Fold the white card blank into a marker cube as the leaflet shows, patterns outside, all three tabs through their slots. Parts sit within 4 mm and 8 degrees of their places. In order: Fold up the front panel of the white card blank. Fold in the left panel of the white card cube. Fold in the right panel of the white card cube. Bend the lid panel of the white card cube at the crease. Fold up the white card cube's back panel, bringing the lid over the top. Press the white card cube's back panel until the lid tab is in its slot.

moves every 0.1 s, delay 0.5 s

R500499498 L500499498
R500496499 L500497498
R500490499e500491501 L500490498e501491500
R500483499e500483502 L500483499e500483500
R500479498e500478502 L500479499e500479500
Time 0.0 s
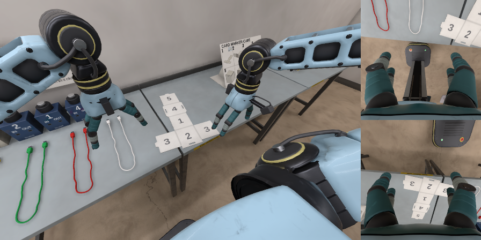C547 R544586328500600500419500442112t519434631i519566631m481566631r481434631e594506276 L456571307500600500581500558112t519566631i519434631m481434631r481566631e409541252 E465547

R500483498e500481502 L499483498e500483500
hold
hold
L500498499
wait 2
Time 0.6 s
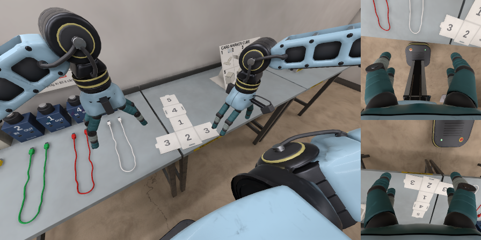C547 R544586328500600500419500442112t519434631i519566631m481566631r481434631e594506276 L456570307500600500581500558112t519566631i519434631m481434631r481566631e409540252 E465547

hold
hold
B501499496
B503498487
R500499499 B505496477
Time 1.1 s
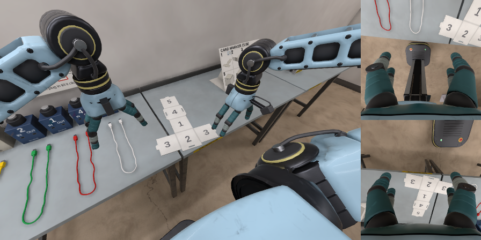C547 R544586328500600500419500442112t519434631i519566631m481566631r481434631e594506276 L456571307500600500581500558112t519566631i519434631m481434631r481566631e409541252 E465547

B507493467
B509491458
B511490450
B512489442
B513487436
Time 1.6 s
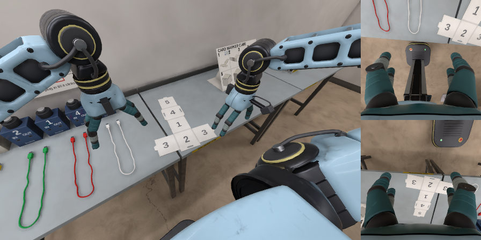C547 R544586329500600500419500442112t519434631i519566631m481566631r481434631e595506277 L456571307500600500581500558112t519566631i519434631m481434631r481566631e409541253 E465547

B514486430
B515485426
B516484423
B517484421
B517484420
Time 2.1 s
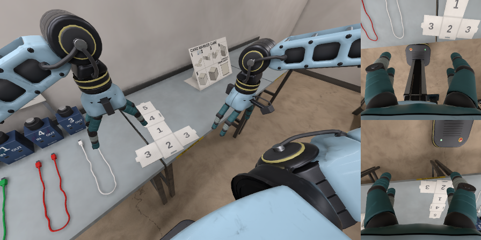C547 R544586328500600500419500442112t519434631i519566631m481566631r481434631e595506276 L456571307500600500581500558112t519566631i519434631m481434631r481566631e409541252 E465547

B516484420
B516484422
B515484426
B514485430
B513487436
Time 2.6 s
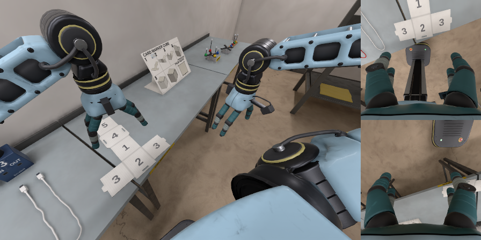C547 R544586328500600500419500442112t519434631i519566631m481566631r481434631e594506276 L456571307500600500581500558112t519566631i519434631m481434631r481566631e409541252 E465547

B512489443
B511490450
B509492458
B507494467
B505496477
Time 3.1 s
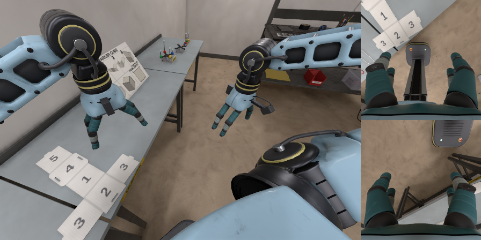C547 R544586328500600500419500442112t519434631i519566631m481566631r481434631e594506276 L456571306500600500581500558112t519566631i519434631m481434631r481566631e409541252 E465547

B503497487
hold
hold
hold
hold
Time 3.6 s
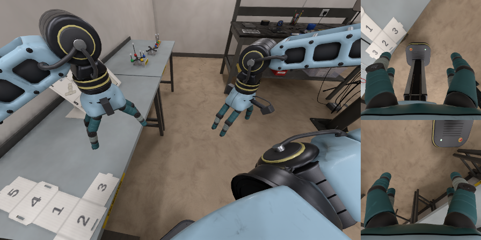C547 R544586328500600500419500442112t519434631i519566631m481566631r481434631e594506276 L456571306500600500581500558112t519566631i519434631m481434631r481566631e409541252 E465547

hold
hold
E512501
E536502
E569503
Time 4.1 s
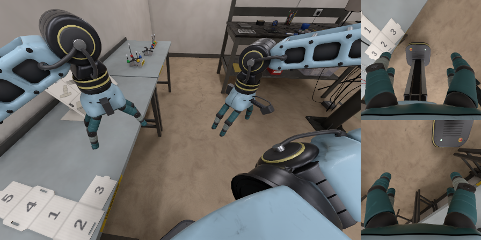C547 R544586328500600500419500442112t519434631i519566631m481566631r481434631e594506276 L456571307500600500581500558112t519566631i519434631m481434631r481566631e409541252 E465547

E601505
E627506
E641507
E644507
E634507
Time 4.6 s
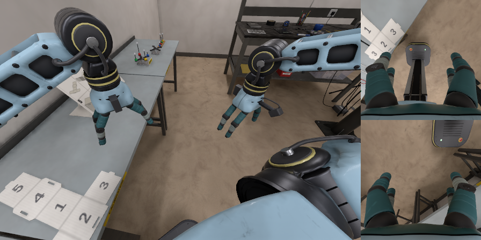C547 R556586322500600500412500453112t519434631i519566631m481566631r481434631e600506264 L467571311500600500588500547112t519566631i519434631m481434631r481566631e413541263 E472547

E613506
E581504
E546502
hold
hold
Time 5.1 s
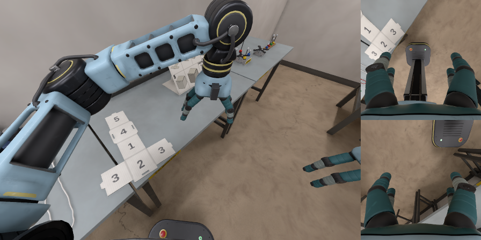C549 R604585261500600500403500523112t519434631i519566631m481566631r481434631e598505188 L530570312500600500597500477112t519566631i519434631m481434631r481566631e458540312 E514549

hold
hold
hold
hold
Rt500508500i500492500m500492500r500508500 L492500504500498500500e491496504
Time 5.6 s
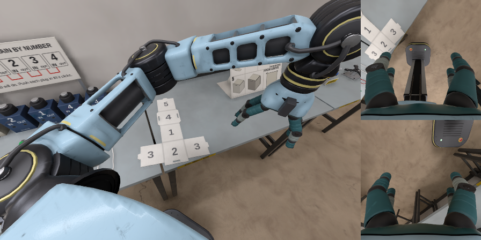C550 R609585230500600500413500549112t519434631i519566631m481566631r481434631e583505162 L553569300500600500587500451112t519566631i519434631m481434631r481566631e483540320 E530550

Rt500512500i500488500m500488500r500512500 L485501509500496500500e484491507
Rt500511500 L478503514500494500500e474489511
Rt500511499i500489499m500489499r500511499 L471504519500492500500e466488513
Rt500511500i500489500m500489500r500511500 L462506526500488500500e455485514
Rt500511500i500489500m500489500r500511500 L453509531500485500500e446490515
Rt500512500i500488500m500488500r500512500 L446513536500483500500
Rt500512500i500489500m500489500r500511500 L442516538499483500500
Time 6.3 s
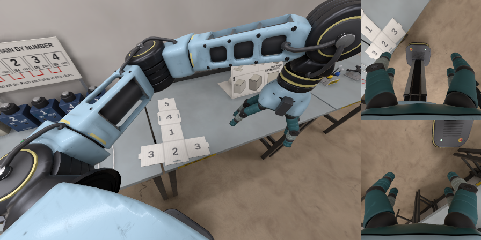C550 R609585230500600500413500550095t519445631i519556632m481556632r481444632e583505162 L549570303500600500588500453112t519566631i519434631m481434631r481566631e479538322 E530550

Rt500512500i500489500m500489500r500511500 L442520539499482501500
Rt500512500i500488500m500488500r500512500 L442523539500482501500
Rt500512500i500488500m500488500r500512500 L443527538500482501500
Rt500512500i500488500m500488500r500512500 L444530537500483501500
Rt500505500i500488500m500488500r500512500 L446535536500483501500
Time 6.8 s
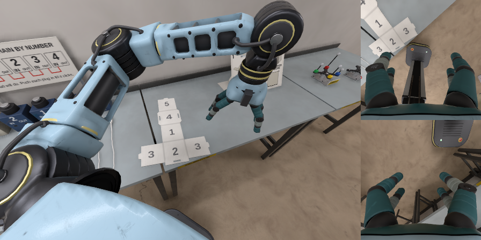C550 R609585230500600500413500550063t519462631i519541631m481541631r481459631e583505162 L532574315501600500596499471112t519566631i519434631m481434631r481566631e458536328 E530550

Rt500504500i500494500m500494500r500506500 L448539535500484501500
Ri500498499m500498499r500502499 L451544533500485501500
Rt500507499i500493498m500493498r500507498 L454548530501486501500
Rt500501500i500498500m500498500r500502500 L459553527501488501500
L464557523501489500500
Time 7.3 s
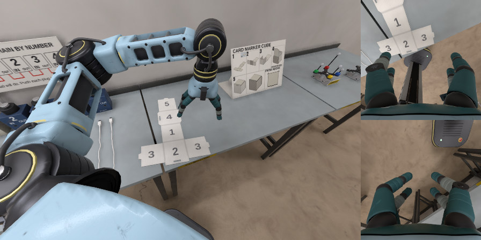C550 R609585230500600500413500550030t519479631i519524631m481524631r481476631e583505162 L510585330501600500600499495112t519566631i519434631m481434631r481566631e435543328 E530550

L472559518501492500500
L480558512501494500500
L488552507
L494545503
L497540500
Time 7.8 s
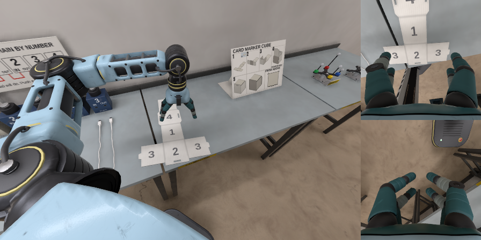C550 R609585230500600500413500550021t519482631i519519631m481519631r481481631e584505162 L493605342500600499599500514112t519566631i519434631m481434631r481566631e419551323 E530550

L499537499
L499536499
L500535499
L499530499
L499522499
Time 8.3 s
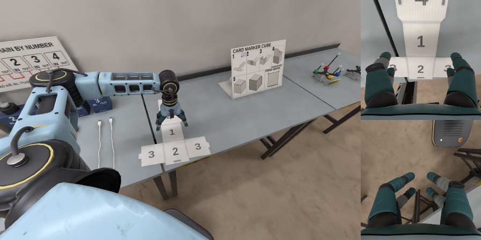C550 R609585230500600500413500550023t519481631i519520631m481520631r481480631e584505162 L488625346500600500598500519112t519566631i519434631m481434631r481566631e417557321 E530550

L499513499
hold
hold
hold
hold
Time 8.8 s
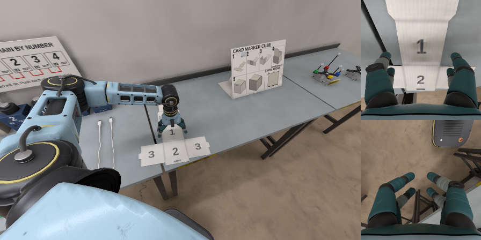C550 R609585230500600500413500550023t519481631i519520631m481520631r481480631e584505162 L488638345500600500598500519112t519566631i519434631m481434631r481566631e418561322 E530550

hold
hold
hold
R499499498
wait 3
R499500499
R499501499500499500500
R498505500500496501500
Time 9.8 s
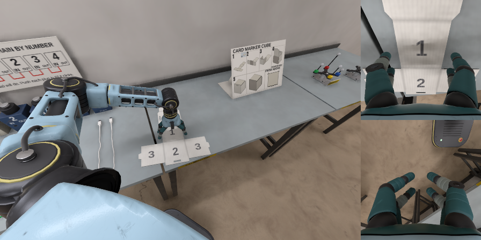C550 R609585230500600500413500550023t519481631i519520631m481520631r481480631e583505162 L488640345500600500598500519112t519566631i519434631m481434631r481566631e418562322 E530550

R496511501500491503500e513509500
R493518503500486505500e521516499
R490526504501480507500e528524499
R486533506502474509500e533531501
R480540509503468510500e538539503
R473546512504462512500e542547507
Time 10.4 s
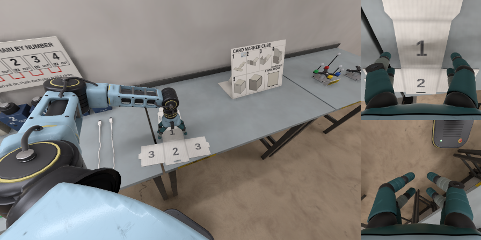C550 R609586230499600500411499546023t519481631i519520631m481520631r481480631e585506162 L488640345500600500598500519112t519566631i519434631m481434631r481566631e419562322 E530550

R465551515506457513500e543556510
R455554518508452514500e543564517
R445554521511447514500e540571523
R434552524514443515500e536577531
R427547530518444514500e529583537
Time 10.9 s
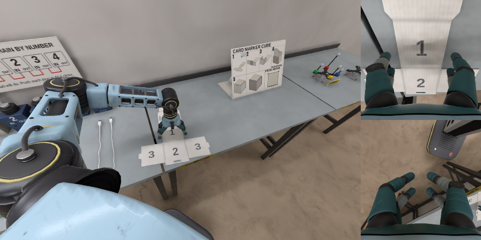C550 R603600233486599499402487511023t519481631i519520631m481520631r481480631e598519163 L488640345500600500598500519112t519566631i519434631m481434631r481566631e418562322 E530550

R430538544520455510500e521585546
R436527561522469505500e514579556
R439516575522478500500e509568572
R438506581523482495500e503554586
R434499581523482492500e497538595
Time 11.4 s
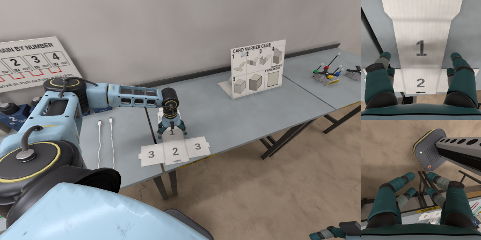C550 R581621242468595496424472442023t519481631i519520631m481520631r481480631e614547172 L488640345500600500598500519112t519566631i519434631m481434631r481566631e418562322 E530550

R431493575524482489500e489523599
R430488567525481487500e482507599 L499499499
R431486558525480485500e475494596
R434485549525480483500e470483590
R438485540525481482500e466475581
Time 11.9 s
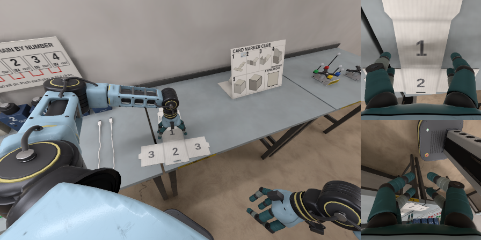C550 R555629269466593510452492413023t519481631i519520631m481520631r481480631e617574200 L488640345500600500598500519112t519566631i519434631m481434631r481566631e418562321 E530550

R444486532525482483500e463470570
R452488525523483484500e461468559
R459491519521485485500e464469548
R467493514518487487500e466472538
R474494510516489489500e473476528
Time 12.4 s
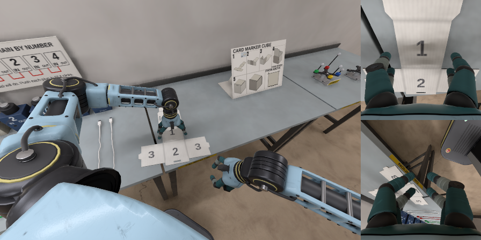C550 R529624293479592532480529406023t519481631i519520631m481520631r481480631e607573238 L488640345500600500598500519112t519566631i519434631m481434631r481566631e418562321 E530550

R481495507512491492500e478480520
R488497504508494495500e484486513
R493498502505497497500
hold
hold
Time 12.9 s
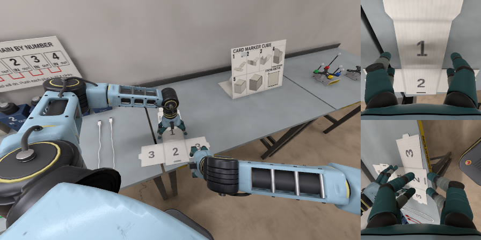C550 R512621301488584554508555417023t519481631i519520631m481520631r481480631e593562257 L488640345500600500598500519112t519566631i519434631m481434631r481566631e419562321 E530550

hold
hold
hold
R501500498
R502500498
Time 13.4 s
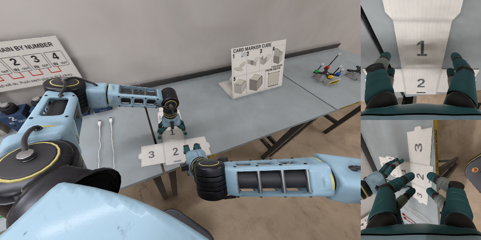C550 R509620303489580559515560422023t519481631i519520631m481520631r481480631e589558261 L488640345500600500598500519112t519566631i519434631m481434631r481566631e419562321 E530550

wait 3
R496503497 L501506499
R491507495 L502513499
R487510494 L502516497
R486512493500499500500 L503514495
R487513493 L503510491
R487514492 L503505488500500501500e502500501
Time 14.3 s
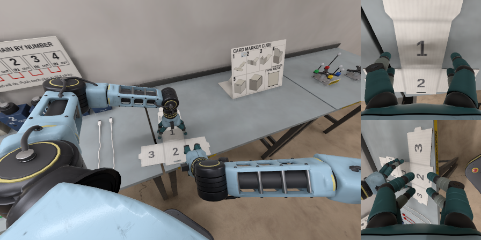C550 R509620303489580559515560422023t519481631i519520631m481520631r481480631e589558261 L488640345500600500598500519112t519566631i519434631m481434631r481566631e419562321 E530550

R488514493 L503502481e502499501
R488515494 L505500475e500500500
R489516494 L504500473e500500500
R490516494 L504500476
R492516495 L502499484
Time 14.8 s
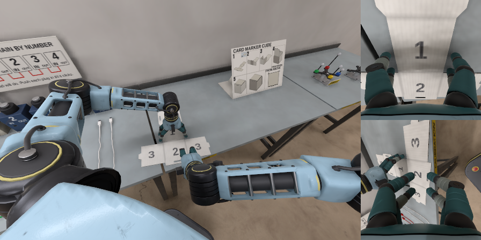C550 R504624301488580559516560422023t519481631i519520631m481520631r481480631e584562263 L489645344500600500598500519112t519566631i519434631m481434631r481566631e420564321 E530550

R493517495
R494518496 L500494500
R495519496 L499490506t500494500i500506500m500506500r500494500
R497518497 L498488512t500488500i500512500m500512500r500488500
R498515498 L497489516t500488500i500512500m500512500r500488500
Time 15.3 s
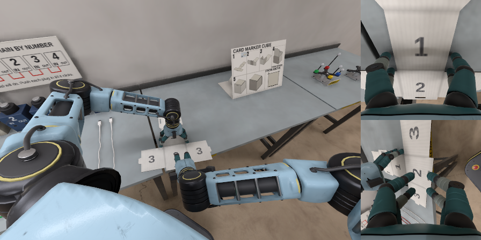C550 R500631299488580559516560422023t519481631i519520631m481520631r481480631e579567264 L490645335499600500598500519112t519566631i519434631m481434631r481566631e420564322 E530550

R499513498 L497492519t500489500i500511500m500511500r500489500
R500511499 L497494519t500489500i500511500m500511500r500489500
R500510499 L496496520t500489500i500511500m500511500r500489500
R501510498 L496496520t500489500i500511500m500511500r500489500
R501510498 L497497518t500495500
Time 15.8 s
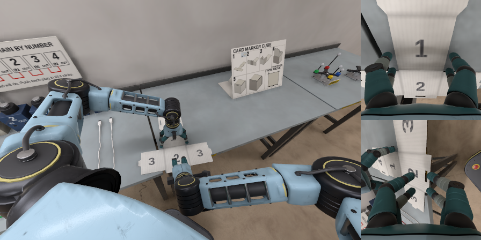C550 R498638298488580559516560422023t519481631i519520631m481520631r481480631e577571264 L490643337499600500598501519100t519558631i519441631m481441631r481559631e420563321 E530550

R501509499 L497498515t500482497i500528496m500528496r500472496
R500506499 Lt500498500i500503500m500503500r500497500
L499499504t500486498i500522496m500522496r500478496
Lt500507501i500491501m500491501r500509501
hold
